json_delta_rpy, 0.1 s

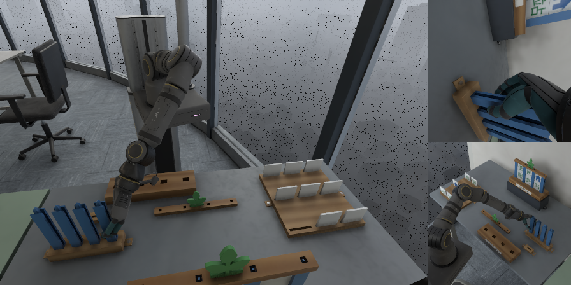R 545 -297 84, -16 -57 -81, 96 -28 1, 25, tips 13 20 105, 17 58 105, 3 58 105. Base. Camera 999 -217 625, -73 38 -57, 45 90 2

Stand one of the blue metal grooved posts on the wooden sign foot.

{"arm": {"position": {"x": 0.0, "y": 0.2, "z": 0.4}, "rotation": {"roll": 0.1, "pitch": 0.1, "yaw": -0.1}, "grip": 0.20, "thumb": {"thumb_x": 0.0, "thumb_y": 1.0, "thumb_z": 0.0}, "index": {"index_x": 0.0, "index_y": -1.3, "index_z": 0.0}, "middle": {"middle_x": 0.0, "middle_y": -1.3, "middle_z": 0.0}}}
